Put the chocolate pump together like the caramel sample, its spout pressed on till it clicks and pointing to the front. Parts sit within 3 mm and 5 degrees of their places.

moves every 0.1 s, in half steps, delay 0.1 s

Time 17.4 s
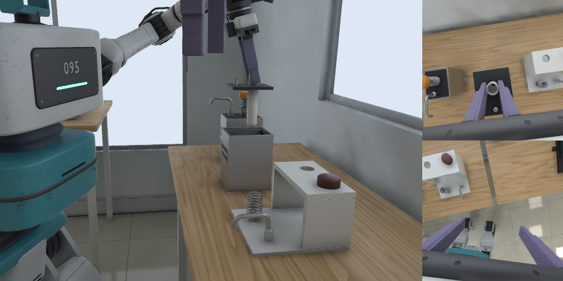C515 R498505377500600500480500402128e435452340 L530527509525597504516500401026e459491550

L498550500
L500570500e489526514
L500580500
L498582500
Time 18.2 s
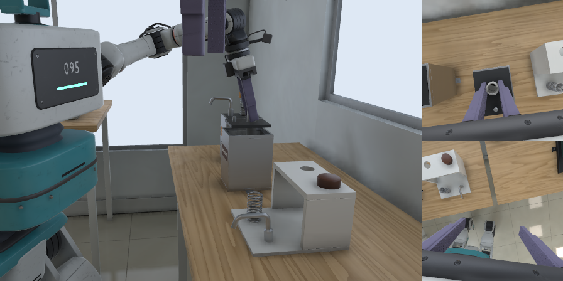C515 R498505377500600500480500402128e435453340 L530554509525597504516500401026e457502555

L500516500
L500512500
L500510500
hold
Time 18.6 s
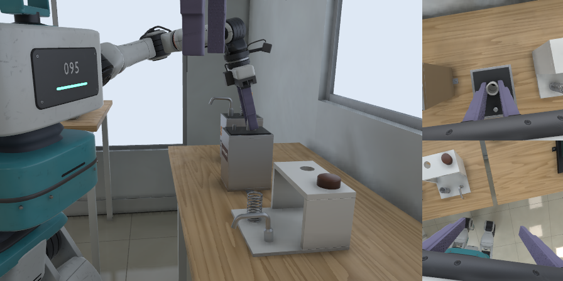C515 R498505377500600500480500402128e435453340 L530559509525597504516500401026e457504555

hold
hold
L500502500500500500534
hold
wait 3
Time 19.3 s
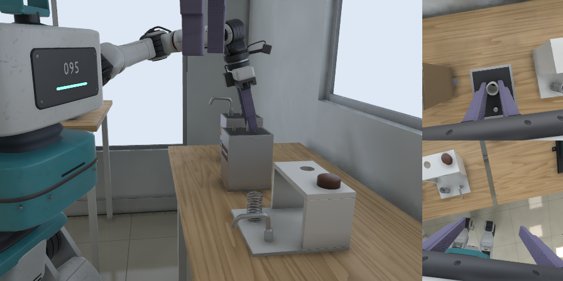C515 R498505377500600500480500402128e435453340 L530559509525597504516500401026e457504555

hold
hold
hold
L500488500
L500470500
